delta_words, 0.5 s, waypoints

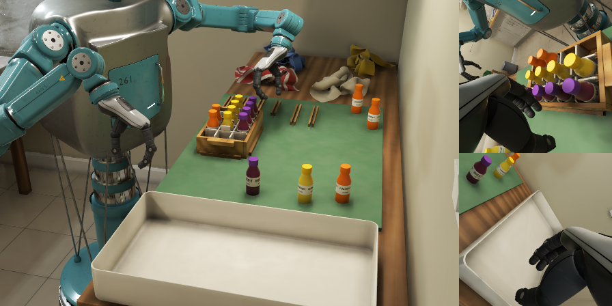R -212 560 1059, -7 97 -25, 96 0 -29, 42, tips 15 18 124, 21 75 126, 4 75 126. L 127 610 1590, 20 94 -26, 83 -2 55, 42, tips 15 -18 125, 22 -75 125, 4 -75 126. Base. Camera 1560, 0 46 89, 100 0 0

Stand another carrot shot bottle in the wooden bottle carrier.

R open 1t500500500i500500500m500500500 L right 171 up 1 away 24 tipnear 3 ccw 34 tipright 6 open 1t500500500i500500500m500500500 B500500500
